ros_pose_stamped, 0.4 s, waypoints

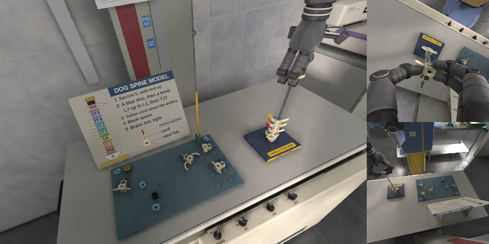R 588 -337 296, 0 0 -100, -28 96 0, 18, tips 0 -21 158, 15 18 159, -15 21 160. Base. Camera 264 183 616, 69 -27 -67, -44 -89 -9
pose: {position: {x: 0.5877, y: -0.3371, z: 0.2963}, orientation: {x: 0.142, y: -0.990, z: 0.001, w: 0.002}}
gripper: {position: 0.0185}
thumb: {thumb_x: 0.0000, thumb_y: -0.0213, thumb_z: 0.1581}
index: {index_x: 0.0152, index_y: 0.0183, index_z: 0.1593}
middle: {middle_x: -0.0152, middle_y: 0.0211, middle_z: 0.1600}
base: {forward: 0.0000, left: 0.0000, turn_left: 0.000}

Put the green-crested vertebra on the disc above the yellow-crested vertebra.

pose: {position: {x: 0.5886, y: -0.3365, z: 0.2631}, orientation: {x: 0.142, y: -0.987, z: -0.010, w: -0.068}}
gripper: {position: 0.0037}
thumb: {thumb_x: 0.0000, thumb_y: -0.0193, thumb_z: 0.1581}
index: {index_x: 0.0152, index_y: 0.0184, index_z: 0.1598}
middle: {middle_x: -0.0152, middle_y: 0.0166, middle_z: 0.1580}
